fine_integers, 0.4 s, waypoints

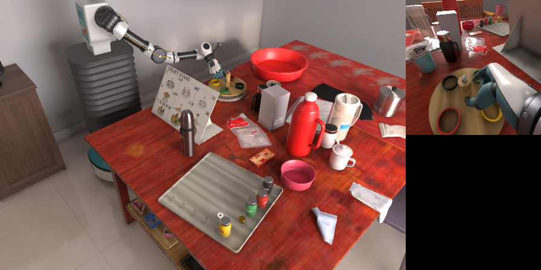R 596 -503 110, 51 -34 -79, -56 -83 0, 28, tips 14 17 124, 15 77 126, 6 43 72, -10 41 63, -21 39 57. Base. Camera -514 -1928 1124, 42 64 -64, 83 -55 0
59558,-50298,11024,26847,-8255,9150,2827,1439,1669,12426,1460,7732,12576,607,4259,7160,-973,4068,6304,-2128,3885,5733,0,0,0

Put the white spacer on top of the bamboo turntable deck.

59257,-50116,11552,26848,-8262,9125,2872,1447,1632,12424,1462,7783,12573,584,4328,7344,-972,3981,6552,-2125,3887,5921,-9,0,0
